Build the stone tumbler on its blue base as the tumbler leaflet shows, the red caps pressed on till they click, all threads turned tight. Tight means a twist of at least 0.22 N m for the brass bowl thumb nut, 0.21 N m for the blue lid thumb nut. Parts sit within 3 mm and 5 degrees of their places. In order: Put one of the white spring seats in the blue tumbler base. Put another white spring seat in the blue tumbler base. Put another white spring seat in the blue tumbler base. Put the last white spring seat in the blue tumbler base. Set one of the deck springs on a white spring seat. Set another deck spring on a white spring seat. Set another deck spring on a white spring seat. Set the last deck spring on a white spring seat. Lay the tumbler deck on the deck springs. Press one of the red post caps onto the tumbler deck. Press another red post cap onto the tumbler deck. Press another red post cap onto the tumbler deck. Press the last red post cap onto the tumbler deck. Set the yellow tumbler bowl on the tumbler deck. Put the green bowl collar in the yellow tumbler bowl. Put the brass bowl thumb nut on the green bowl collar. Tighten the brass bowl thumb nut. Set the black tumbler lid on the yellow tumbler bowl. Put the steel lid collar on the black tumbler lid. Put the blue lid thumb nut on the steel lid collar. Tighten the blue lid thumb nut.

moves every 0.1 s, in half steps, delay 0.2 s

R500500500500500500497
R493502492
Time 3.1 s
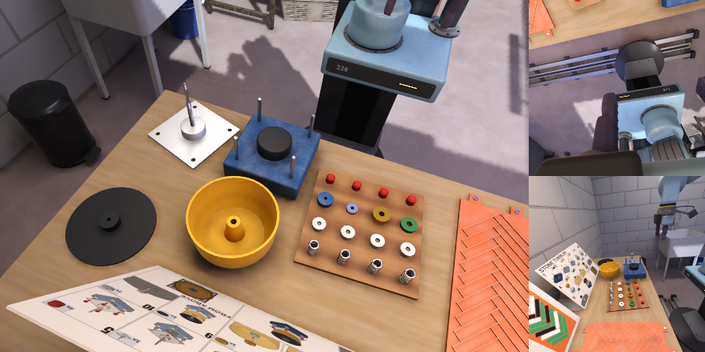C555 R567574373500600500408500538072e581502451

R483504479500502500491
R467516457500504500500
R452534438500506500492
R443552426500506500500
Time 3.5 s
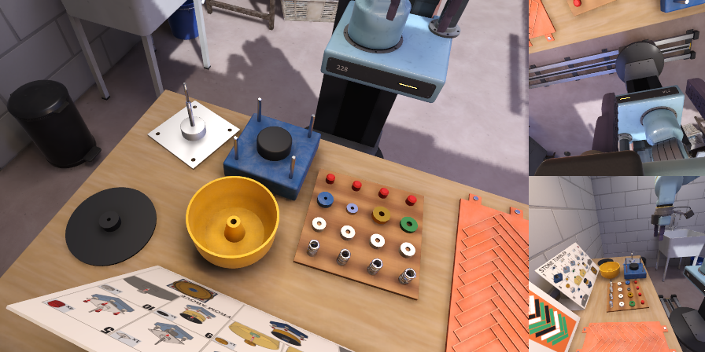C555 R565575370500600500408500539063e581503448

R442564425500506500491
R442570425500508500500
R443576426499508502491
R447582431499508502500
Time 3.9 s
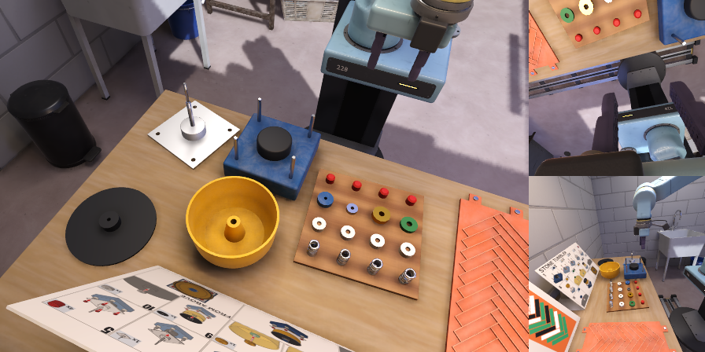C555 R553586354500600501410500543047e577510431

R450588437498508499493
R454594442498508499500
R460598447499508502500
R465602453499508502500
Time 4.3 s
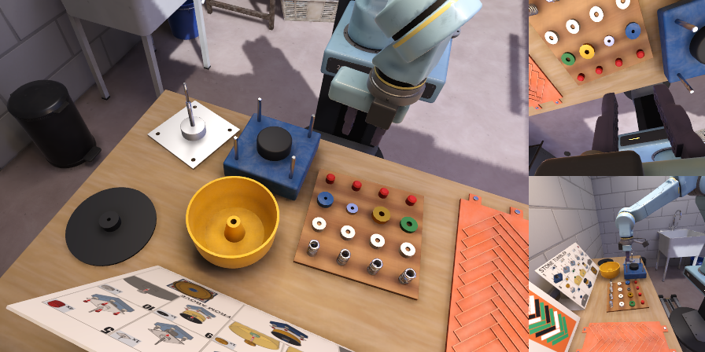C555 R542605339501600501413500549034e571523412

R471608460499508502500
R478608470497508500500
R484608478497506500500
R490590487500506500500
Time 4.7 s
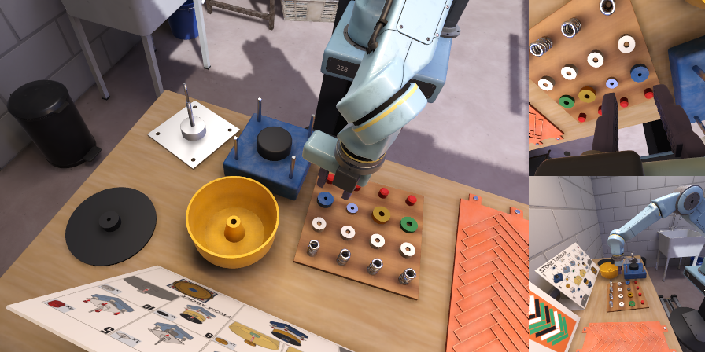C555 R535628329500600501416500554034e565538397

R495566494
R500536497
R500512500499502502500
R502502501
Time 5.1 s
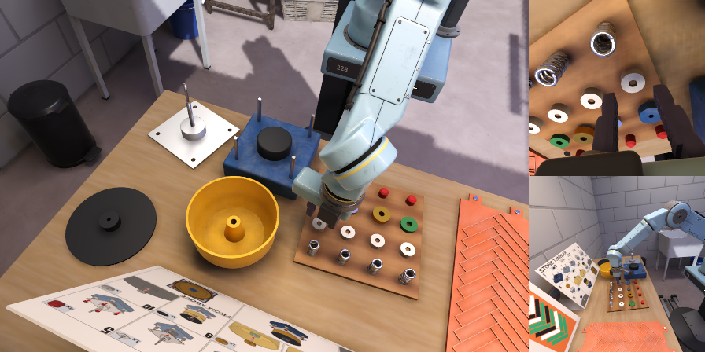C555 R533645327500600501417500556034e562550390

hold
hold
R499508502
R498520503498498499496
R495526504
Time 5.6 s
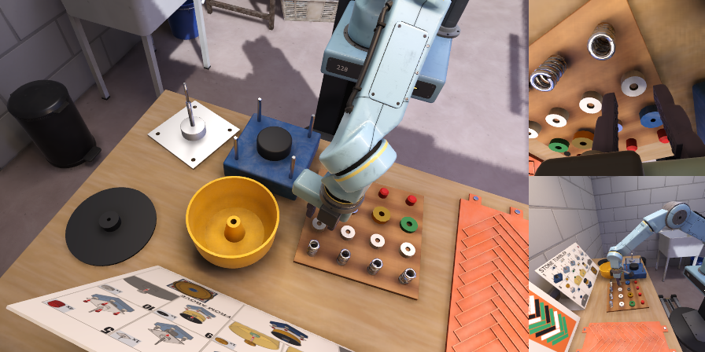C555 R533646327500600500418500557034e562551389

R495524504
R496516505
hold
hold
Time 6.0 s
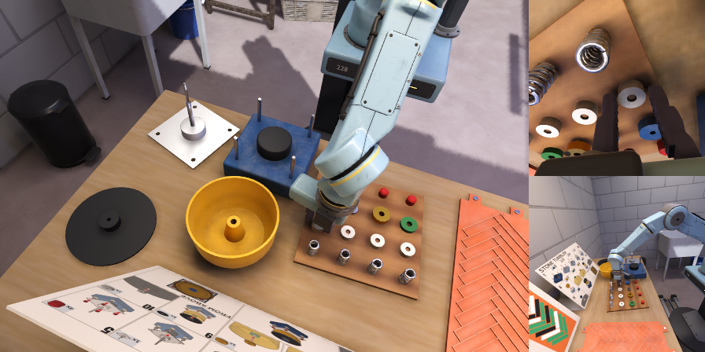C555 R532651327500600499417500556030e561553389

R500500500500500500470
hold
hold
hold
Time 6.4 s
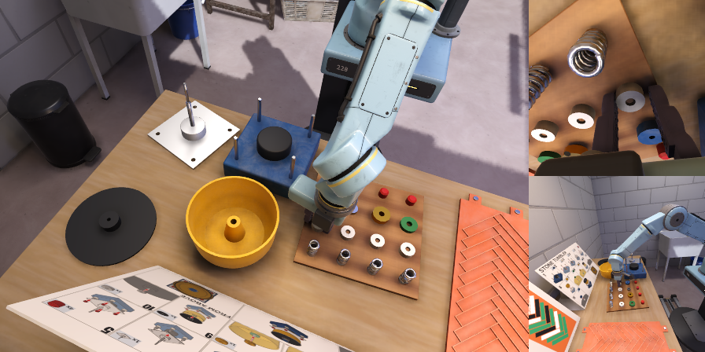C555 R532651328500600499417500556029e560553389

hold
hold
R500478500
R499454502
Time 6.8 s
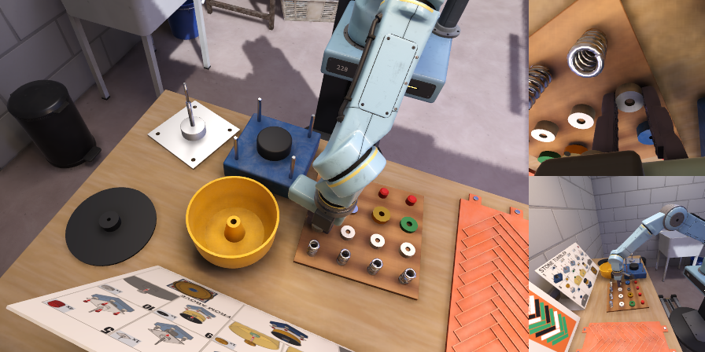C555 R532651328500600499417500556024e560553389

R495428509
R491410518
R483404535
R477410553
